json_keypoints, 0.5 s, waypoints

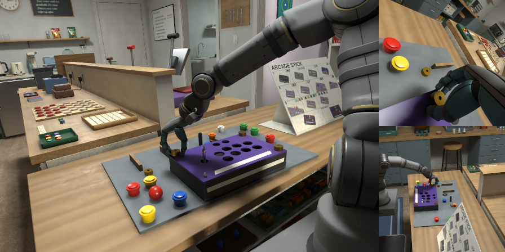R 502 105 77, -1 -2 -100, 86 51 -2, 29, tips 13 18 105, 20 61 105, 6 60 105. Base. Camera -64 377 358, 83 -47 -31, -51 -86 -6
{"arm": {"points": [502.9, 107.5, 197.0, 480.5, 92.7, 77.5, 523.0, 117.9, 76.6], "thumb": [12.8, 18.4, 104.5], "index": [20.2, 60.9, 105.0], "middle": [5.7, 60.0, 104.8]}, "base": [0.0, 0.0, 0.000]}

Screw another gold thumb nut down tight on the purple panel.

{"arm": {"points": [503.3, 104.1, 200.6, 504.3, 79.1, 80.7, 502.3, 128.7, 80.5], "thumb": [12.2, 18.8, 104.6], "index": [20.1, 60.4, 105.0], "middle": [5.7, 60.1, 104.8]}, "base": [-0.1, 0.2, 0.000]}
